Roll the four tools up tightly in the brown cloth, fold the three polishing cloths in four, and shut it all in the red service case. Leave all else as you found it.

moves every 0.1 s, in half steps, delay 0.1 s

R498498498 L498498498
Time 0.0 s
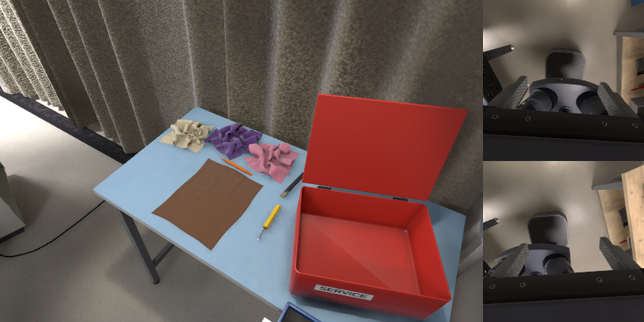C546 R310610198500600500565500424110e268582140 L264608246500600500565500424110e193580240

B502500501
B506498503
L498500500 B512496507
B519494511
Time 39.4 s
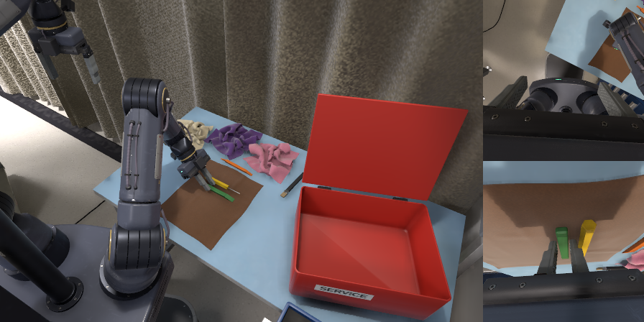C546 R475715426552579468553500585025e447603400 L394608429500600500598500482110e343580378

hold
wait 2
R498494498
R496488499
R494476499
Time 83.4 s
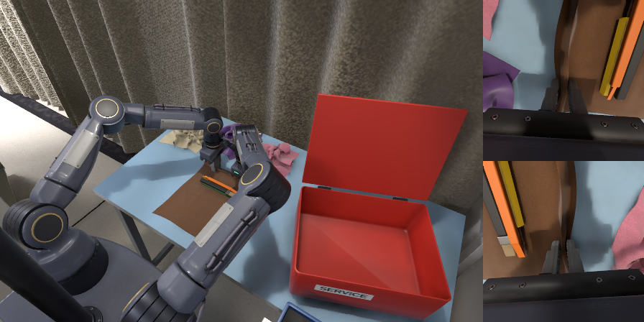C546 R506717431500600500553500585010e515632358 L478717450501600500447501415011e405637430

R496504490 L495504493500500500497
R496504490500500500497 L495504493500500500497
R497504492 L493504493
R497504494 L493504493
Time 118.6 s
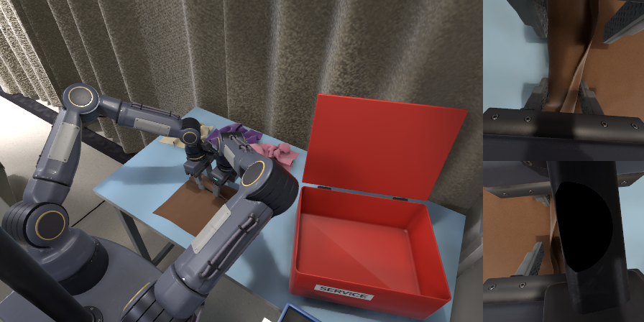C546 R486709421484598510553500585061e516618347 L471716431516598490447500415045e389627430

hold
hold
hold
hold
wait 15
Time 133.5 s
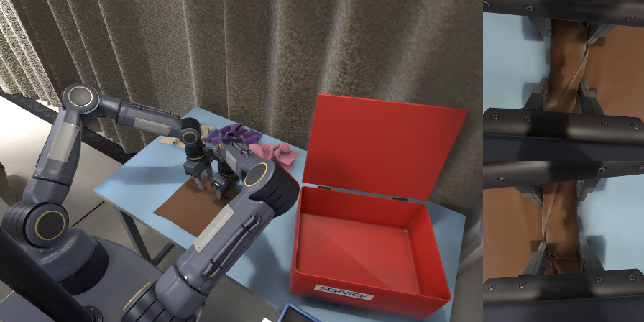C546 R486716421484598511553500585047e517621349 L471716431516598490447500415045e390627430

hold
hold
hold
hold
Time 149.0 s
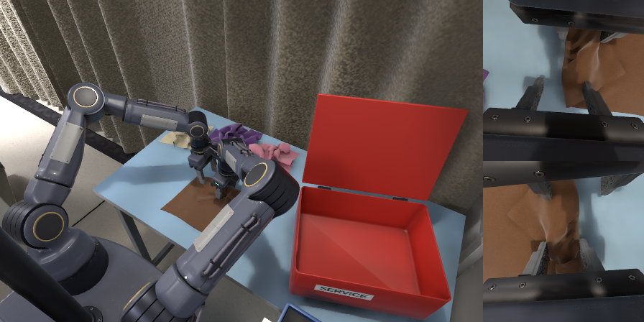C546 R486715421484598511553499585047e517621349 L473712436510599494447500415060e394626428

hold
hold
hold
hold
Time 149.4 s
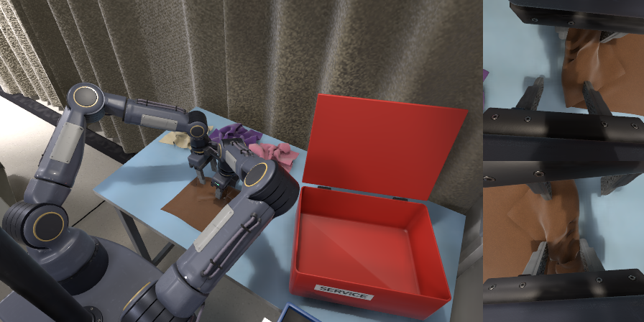C546 R486715421484598511553499585047e517621349 L473712436510599494447500415060e394626428

hold
hold
hold
hold
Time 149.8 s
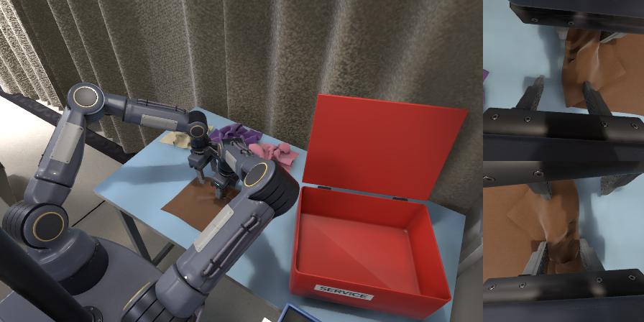C546 R486715421484598511553499585047e517621349 L473712436510599494447500415060e394626428

hold
hold
hold
hold
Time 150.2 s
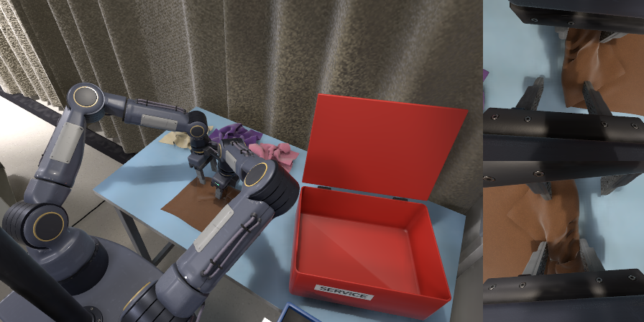C546 R486715421484598511553499585047e517621349 L473712436510599494447500415060e394626428

hold
hold
hold
hold
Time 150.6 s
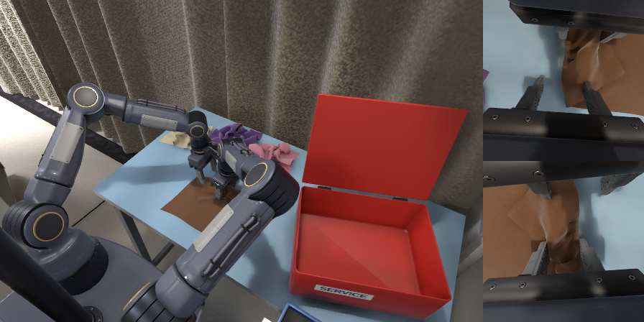C546 R486715421484598511553499585047e517621349 L473712436510599494447500415060e394626428

hold
hold
hold
hold
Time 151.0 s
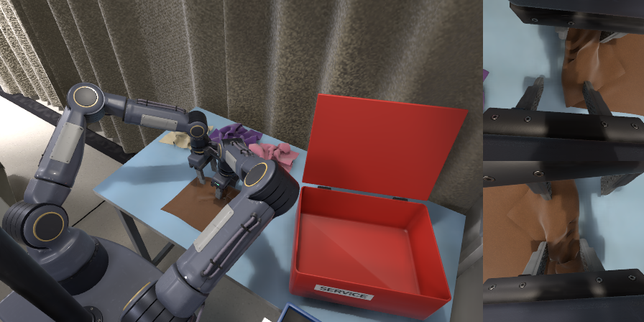C546 R486715421484598511553499585047e517621349 L473712436510599494447500415060e394626428

hold
hold
hold
hold
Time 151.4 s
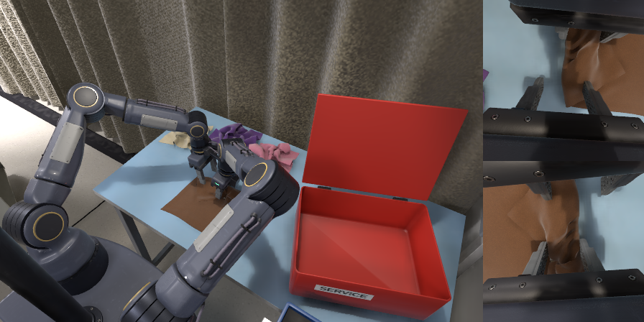C546 R486715421484598511553500585047e517621349 L473712436510599494447500415060e394626428

hold
hold
hold
hold
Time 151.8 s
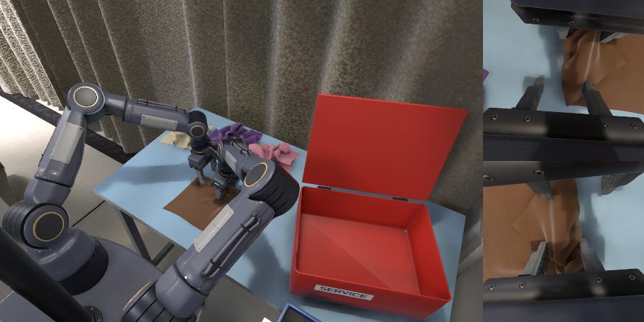C546 R486715421484598511553500585047e517621349 L473712436510599494447500415060e394626428

hold
hold
hold
hold
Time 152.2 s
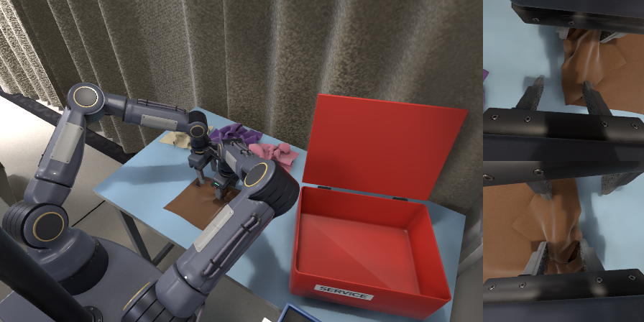C546 R486715421484598511553500585047e517621349 L473712436510599494447500415060e394626428

hold
hold
hold
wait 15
R500500498500500500510 L500496498
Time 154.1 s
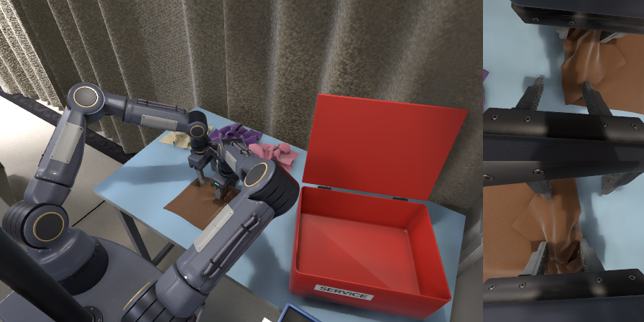C546 R486715421484598511553500585047e517621349 L473712436510599494447500415060e394626428

R500500500500500500515 L498492498
R502498498 L498484498
R504492497498500498500 L495480497
R511476494497500494500 L493474495
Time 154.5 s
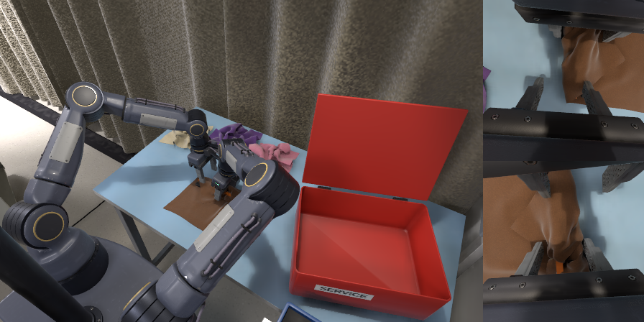C546 R487715421484598510553500585062e517621349 L472709436510599494447500415060e394624428

R515464491497500494500 L489472494
R518456489497500494500 L488470492500500502500
R520452488497500492500 L488468492
R521454490495500493500 L488468492503500504500
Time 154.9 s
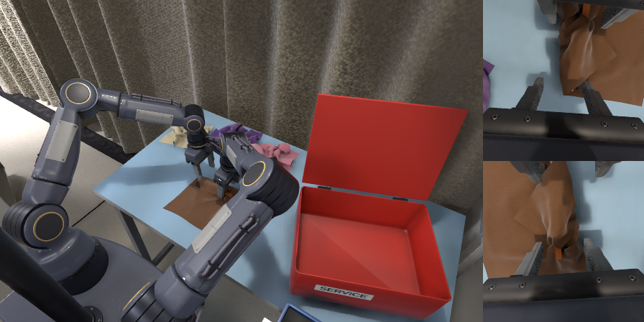C546 R490707419489599508553500585062e516616346 L470704435509599494447500415060e392621426

R519456491495500493500 L487470494
R515464491497500494500 L491476493
R511474492497500496500 L493482495
R505486495 L495490497
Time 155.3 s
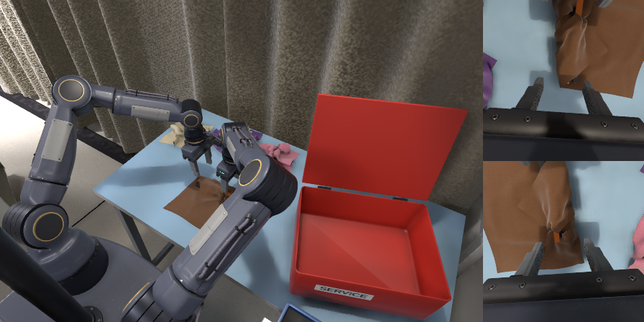C546 R494700418492600505553500585062e514613344 L469699434508600495447500415060e390617424

hold
R500498498
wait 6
R499502494500500500497 L500502490500500502497
R502508487500500498500 L500508480
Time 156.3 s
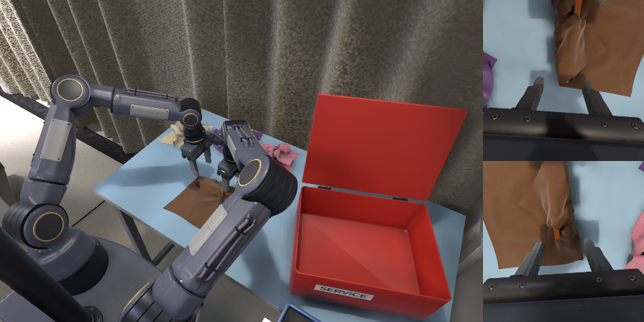C546 R494699418492600504553500585062e514612343 L468698434508600495447500415060e390617424

R505514481 L502514467502500502500
R508516476500500498500 L503518459
R508518474500500498497 L504520455500500502500e514504500
R508520474500500498500 L504522453500500502497e516506499
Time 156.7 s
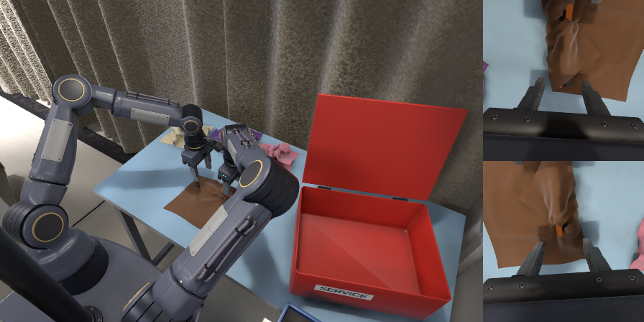C546 R495702414494600504553500585056e515612341 L469702427507600496447500415057e392616423

R507520472500500498497 L504520455502500502500e518504497
R507518472500500498500 L502520455502500502497
R506518475498500498497 L503522457500500502500
R504520479 L502524463500500502497
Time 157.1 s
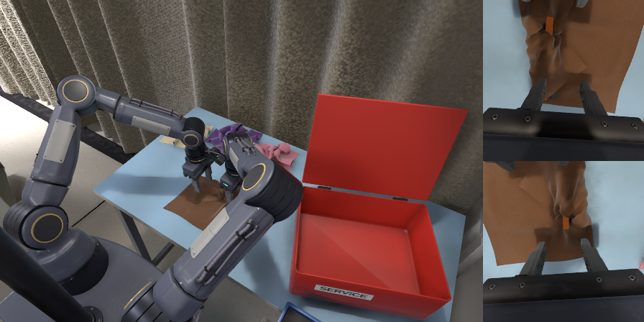C546 R497707409495600504553500585050e516611339 L470706418505600497447500415051e396617422

R504524485500500498497 L502524475
R503526491 L500524486500500500497
R500526498500498500497 L499524494500500500500
R498524498 L498526498500500500497
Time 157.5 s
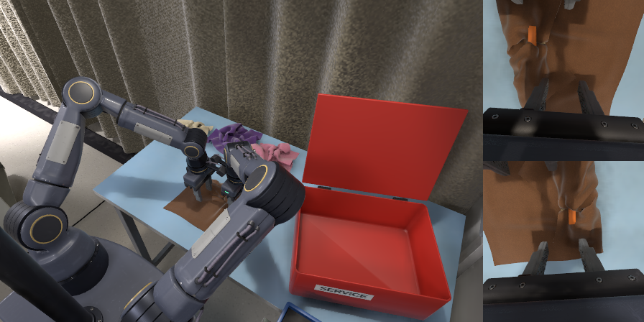C546 R498712406496600503553500585044e517613340 L471712414504600497447500415045e398618423

R500518498500500500497 L498520500
R498514498 L498514498500500500497
R498508498500500500497
L500502498500500500497
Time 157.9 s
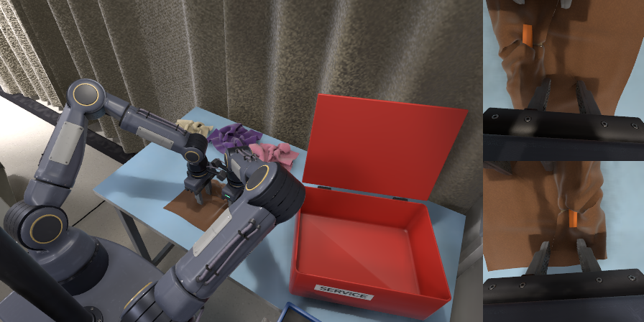C546 R498716406496600503553500585038e518615341 L470716414504600497447500415039e399620423

R500498498500500500497
L498498500500500500497
R500498500500500498497 L498498500
L498498498500500500497
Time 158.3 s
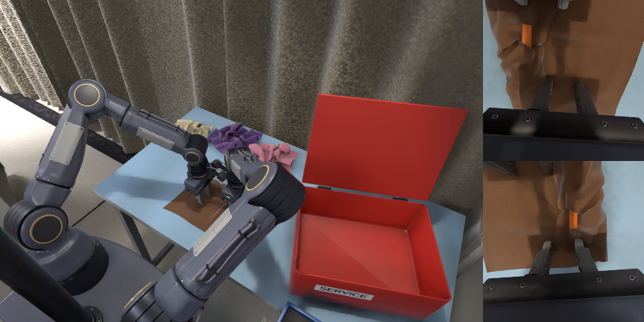C546 R498716406495600503553500585032e518615341 L470716414504600497447500415033e399620423

R498498498502500500493 L500500498500500500493
R498500498502500500492 L500500498500500500494
R498500498500500500500
R498502500 L498502498
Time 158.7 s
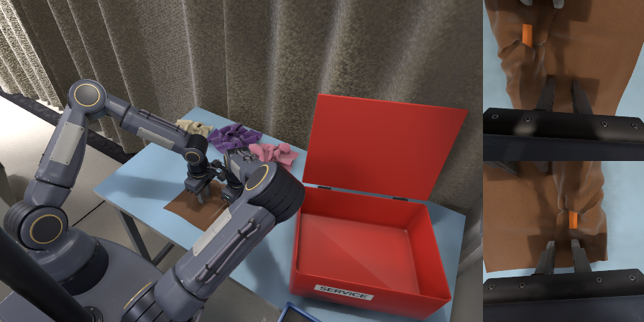C546 R498716406496600503553499585024e517614341 L471716414504600497447500415024e400620423

hold
R500502498 L498502498
R500502498
L500502498
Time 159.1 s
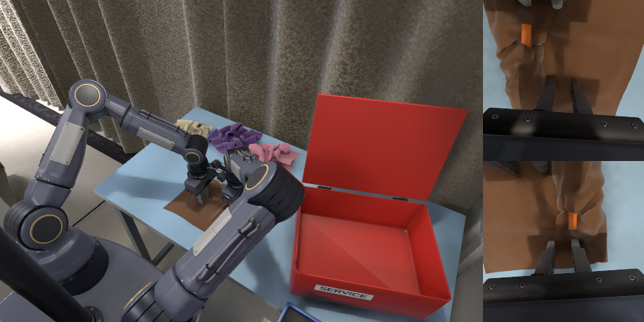C546 R498717407496600503553500585024e518615341 L470716414504600497447499415024e400620423

R498502498500500500496 L500502500502500500496
R500502500 L500502502
R500502502500500500493 L500502502500500500493
R500502502 L502502502
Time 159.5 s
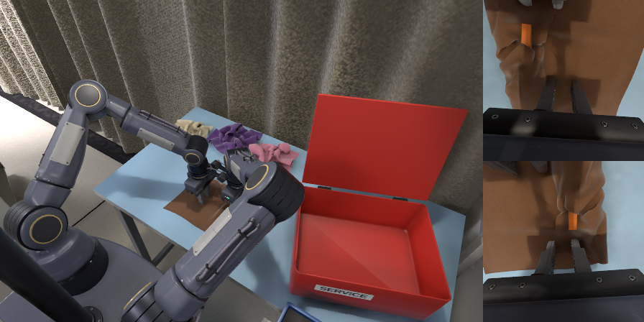C546 R498717407496600503553500585024e518615342 L471717414504600498447500415017e400620423

R500502502500500500494 L500502502500500500495
R501502504 L500500502
R503502504500500500497 L500500502500500500497
L501502504
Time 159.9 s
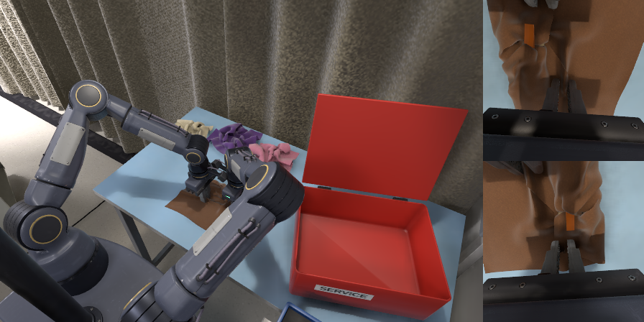C546 R498717408496600503553500585008e518616342 L471717415504600498447500415008e400621423

R502500502500500500497 L501500504500500500497
L501500504
R500502502500500500497 L500500502500500500497
R500502502 L500500502
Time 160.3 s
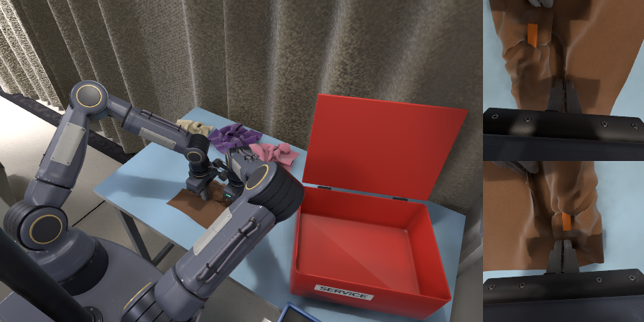C546 R499717408496600503553500585002e518616342 L471717416504600498447500415003e401621423

hold
R500500500 L500502502
hold
L500500500
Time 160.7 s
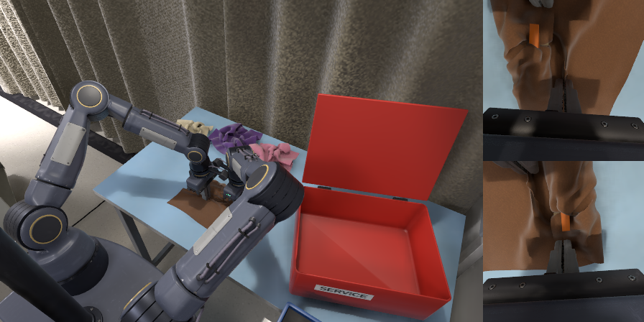C546 R499717409496600503553500585001e518616343 L472717416504600497447500415003e401621424

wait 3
R500498498
R502496498
R504494497
R504492497
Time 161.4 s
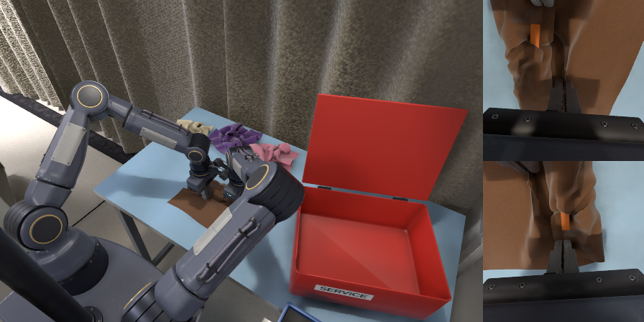C546 R500716408496600503553500585001e518616342 L472717416504600497447500415003e401621424

R504488497
R504488497
R504488497502502500500
R505490495
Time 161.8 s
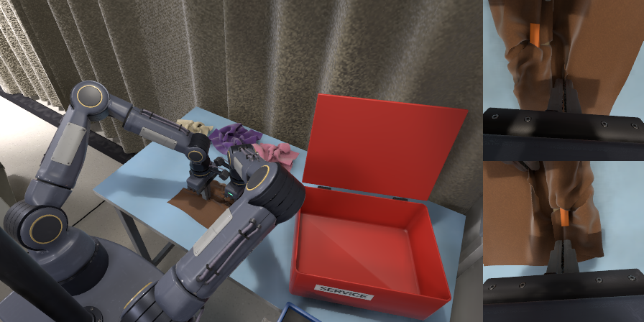C546 R501714408496600503553500585001e518615341 L472717416504600497447500415003e401621424

R507492495
R509494494
R509494494
R511494494
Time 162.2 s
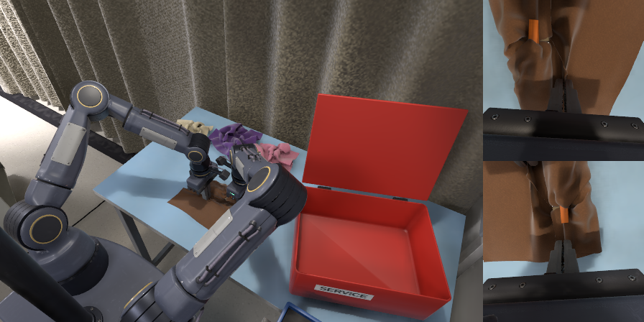C546 R502713407496600504554499584001e518614339 L472717416504600497447500415003e401621424

R511494494
R511494494
R509494494
R511496494
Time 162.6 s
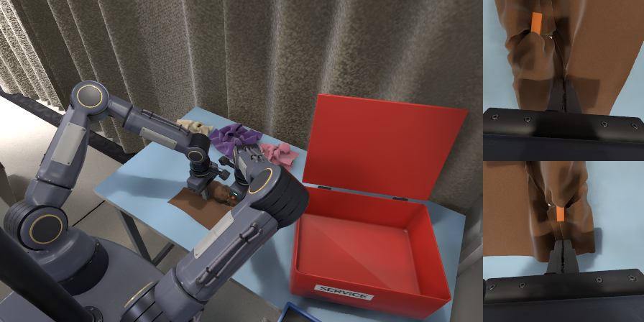C546 R505712407496600504554499584001e519613338 L472717416504600497447500415003e401621424

R511496494
R498498498500500500500 L498498498500500500500
hold
hold
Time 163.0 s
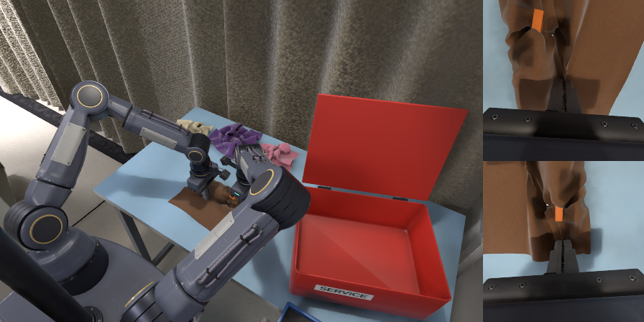C546 R505712406495600504553499585001e519613337 L472716416504600497447500415003e401621424

R500500498 L498500500
hold
hold
hold
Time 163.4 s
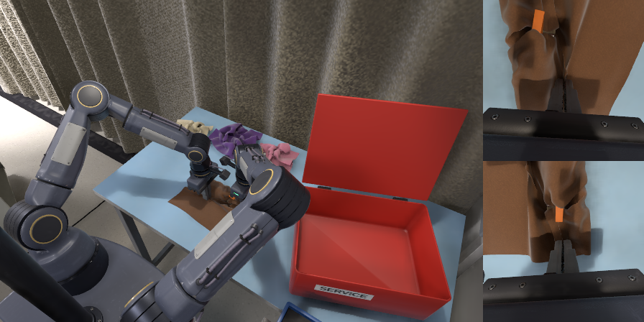C546 R505712406495600504553499584001e519613337 L472717416504600497447500415003e401621424

hold
hold
hold
hold
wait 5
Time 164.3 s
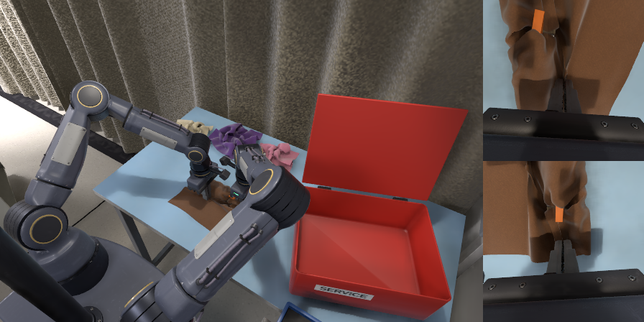C546 R505712406495600504553499585001e519613337 L472717416504600497447500415003e401621424

R498500500498500498500 L496498499500500500515
R494500501 L495498497500500500521
R492502503 L493498497
R492500501 L495498497
R494500501
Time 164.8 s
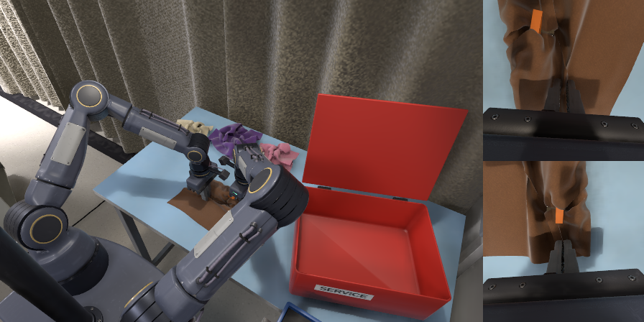C546 R504713407496600503553500585001e519614339 L472716416504600497447500415023e400621424

hold
hold
hold
hold
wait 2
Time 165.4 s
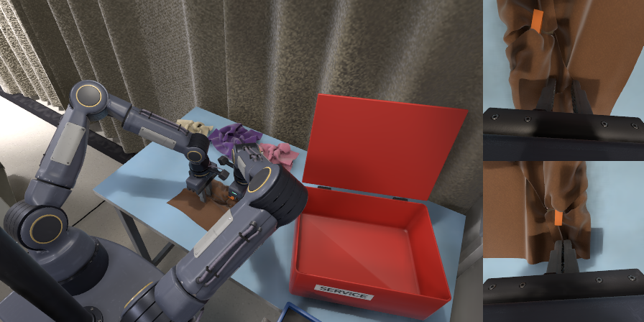C546 R504713407496600503553500585001e518614339 L472716416504600497447500415024e400621424

L498492498500500500511
L498486498500500500521
L496474501
L496466501500500498531
L495462507499500496500
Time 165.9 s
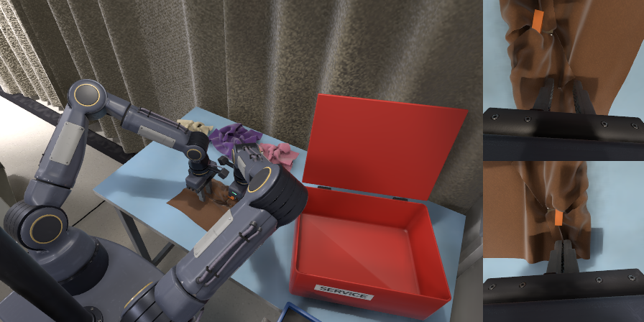C546 R504713407496600503553500585001e518614339 L471713416504600497447500415043e398618423

L494462513497500496514
L496464521497500494500
L496466523497500492505
L494468523497500492500
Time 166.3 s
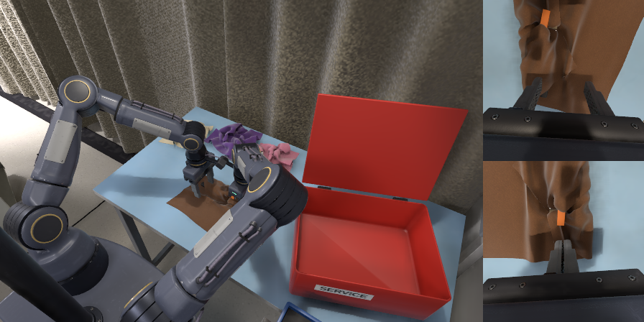C546 R504713407496600503553500585001e518614339 L471705419508600496447501415070e393616423

L496470523495500495500
L497476517497500496500
L497486509498500498500
L498492502500500498500
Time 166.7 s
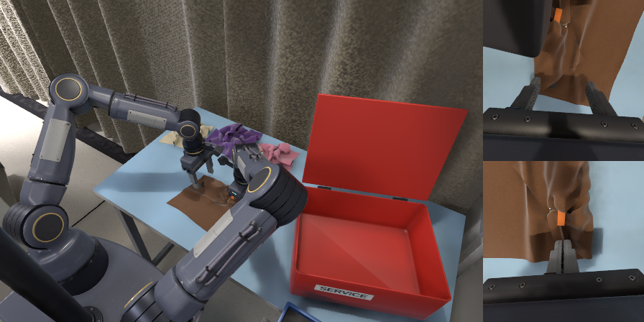C546 R503713407496600503553500585001e518614339 L470700423511599493447500415070e390615423

L498496502
hold
hold
L500500498500494500496
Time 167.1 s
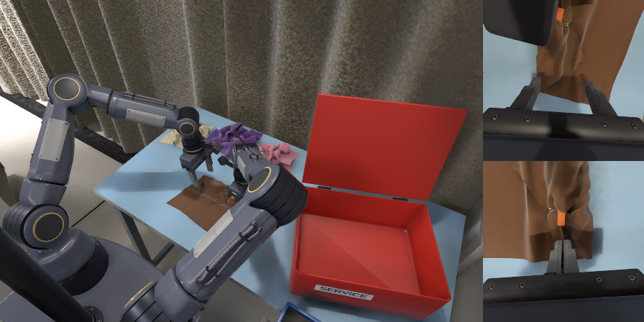C546 R503713407496600503553500585001e518614339 L470700424512599493447500415070e389615423

R500498498500500502500 L499500496500486502493
R500498498501500504500 L501502494501476504500
R500498498503500504500 L501504494499468504500
R498500498503500504500 L501504494499466504500
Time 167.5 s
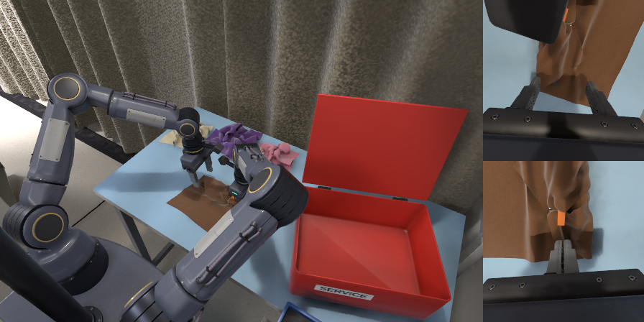C546 R504713407494600503553501585001e519614338 L470700423511599494457500410063e391614422

R498498498503500506500 L499504496501466504493e511498496
R500498500503500506500 L501502494501466504500
R500498500505500505500 L501504494501464504494
L501504494499464504500
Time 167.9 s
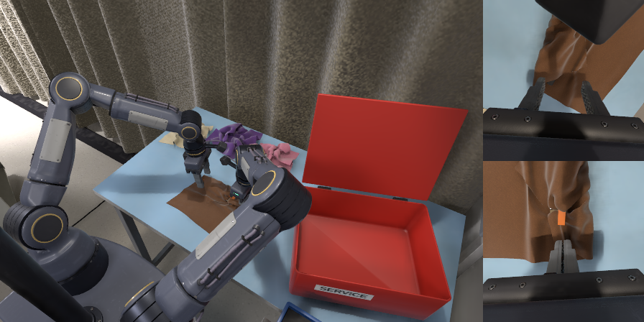C546 R504713407491600505553501585001e520615337 L470701423509599496478498403056e392613421

R498498498503500504500 L501504494499466504496
R500498498503500506500 L499504496501466504500
R500500498503500506500 L501502494501466504496
R500498498503500506500 L501502494501466504500
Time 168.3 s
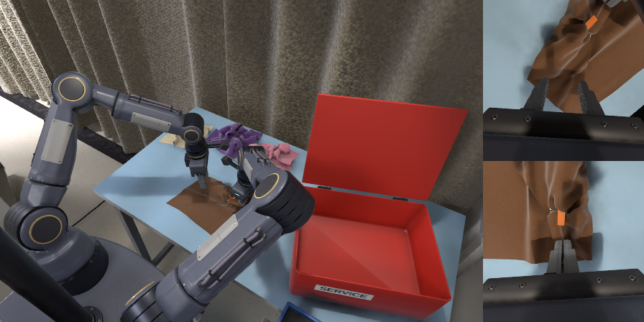C546 R504713407487599507553500585001e522615335 L471702422507600499506498400042e396611418

R498498498503500506500 L501504494499466504495
R498498498503500504500 L499504494499466504500
R498498498503500504500 L499504494501464504496
R498498498503500504500 L499504494501464504500
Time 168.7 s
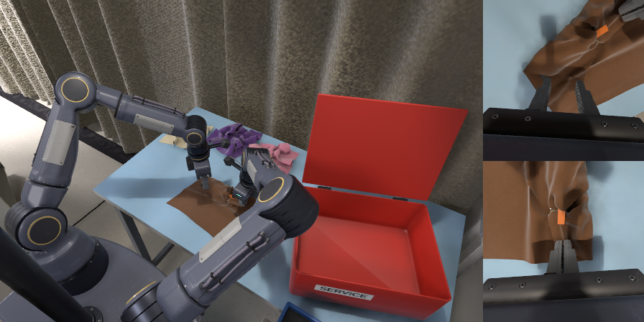C546 R504713407485598509553501585001e523616334 L471703421504600499527498404037e398610416

R500498498503500506500 L501504494501466504497
R498498498503500506500 L501504494499466504500
R498498500503500506500 L499504494501466504500e512504498
L499506494500466502500
